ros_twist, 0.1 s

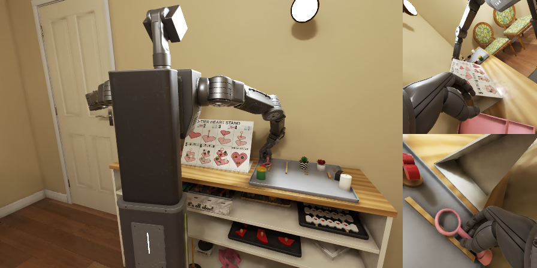R 531 -454 23, 1 -27 -96, 21 94 -26, 12, tips 13 26 105, 20 50 105, 5 50 105, -8 33 51, -18 33 46. L 502 201 272, 0 -17 -99, 10 98 -17, 20, tips 13 -23 104, 20 -55 105, 6 -55 105, -8 -33 55, -18 -33 50. Base. Camera -692 -288 463, 96 19 -22, 19 -98 -2

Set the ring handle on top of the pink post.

right_twist: {linear: {x: 0.000, y: 0.000, z: 0.000}, angular: {x: 0.00, y: 0.00, z: 0.00}}
right_gripper: {position: 0.021}
right_thumb: {thumb_x: 0.000, thumb_y: 0.009, thumb_z: -0.011}
right_index: {index_x: 0.000, index_y: 0.000, index_z: 0.000}
right_middle: {middle_x: 0.000, middle_y: 0.000, middle_z: 0.000}
right_ring: {ring_x: 0.000, ring_y: 0.000, ring_z: 0.010}
right_little: {little_x: 0.000, little_y: 0.000, little_z: 0.000}
left_twist: {linear: {x: 0.000, y: 0.000, z: 0.000}, angular: {x: 0.00, y: 0.00, z: 0.00}}
left_gripper: {position: 0.020}
left_thumb: {thumb_x: 0.000, thumb_y: 0.000, thumb_z: 0.000}
left_index: {index_x: 0.000, index_y: 0.000, index_z: 0.000}
left_middle: {middle_x: 0.000, middle_y: 0.000, middle_z: 0.000}
left_ring: {ring_x: 0.000, ring_y: 0.000, ring_z: 0.000}
left_little: {little_x: 0.000, little_y: 0.000, little_z: 0.000}
cmd_vel: {linear: {x: 0.000, y: 0.000}, angular: {z: 0.00}}
